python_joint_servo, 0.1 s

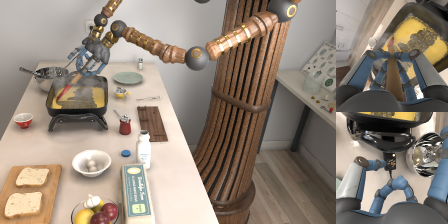R joints 87 101 -132 98 109 -19 72, 577 -683 138, 46 10 -88, 20 -98 0, 55, tips 0 -37 179, 141 0 160, 0 38 178, 26 0 113. L joints -20 58 -56 67 21 -72 124, 749 -405 234, 54 -34 -77, -61 -79 -7, 20, tips 0 21 178, 20 1 179, 0 -19 178, -19 0 178. Torso joints 546. Base. Camera 1451 919 844, -62 -61 -49, -73 68 8
right.servo_j([1.516, 1.760, -2.312, 1.705, 1.902, -0.340, 1.260])
right.gripper.move(0.055)
right.move_thumb(0.000, -0.037, 0.179)
right.move_index(0.141, 0.000, 0.160)
right.move_middle(0.000, 0.038, 0.178)
right.move_ring(0.026, 0.000, 0.113)
left.servo_j([-0.345, 1.004, -0.986, 1.172, 0.364, -1.249, 2.168])
left.gripper.move(0.020)
left.move_thumb(0.000, 0.021, 0.178)
left.move_index(0.020, 0.001, 0.179)
left.move_middle(0.000, -0.019, 0.178)
left.move_ring(-0.019, 0.000, 0.178)
torso.move(0.546)
base.move(0.000, 0.000, 0.000)

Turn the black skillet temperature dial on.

right.servo_j([1.515, 1.764, -2.312, 1.709, 1.901, -0.339, 1.263])
right.move_index(0.140, 0.000, 0.161)
left.servo_j([-0.320, 0.982, -1.004, 1.277, 0.372, -1.336, 2.199])
left.gripper.move(0.005)
left.move_thumb(-0.003, 0.003, 0.167)
left.move_index(-0.007, 0.001, 0.161)
left.move_middle(0.000, 0.007, 0.162)
left.move_ring(0.010, 0.000, 0.159)
torso.move(0.544)
